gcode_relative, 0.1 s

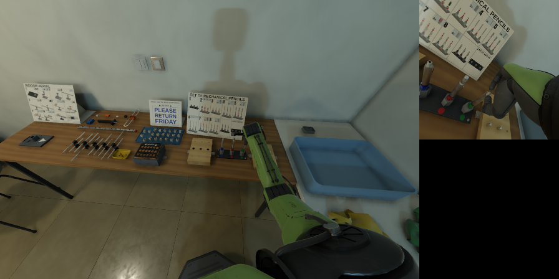R 620 -398 140, 4 -11 -99, 86 -51 9, 8, tips 18 30 107, 18 63 108, 6 43 74, -10 40 66. Base. Head -17 45. Camera 128 -24 737, 67 -20 -71, -29 -96 0

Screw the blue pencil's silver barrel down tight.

G91 G1 X0.1 Y-0.2 Z2.8
